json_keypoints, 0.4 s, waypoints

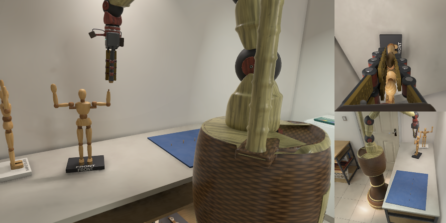R 641 -6 1226, 4 3 -100, -77 64 -1, 12. Base. Camera -144 776 1341, 52 -82 -24, -84 -54 3
{"arm": {"points": [636.2, -10.3, 1345.4, 653.3, -16.4, 1225.7, 628.7, 4.2, 1225.4]}, "base": [0.0, 0.0, 0.000]}

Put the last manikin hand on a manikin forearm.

{"arm": {"points": [638.7, -2.4, 1342.9, 651.0, -5.3, 1223.2, 636.0, 8.2, 1223.0]}, "base": [-0.1, -0.2, 0.000]}
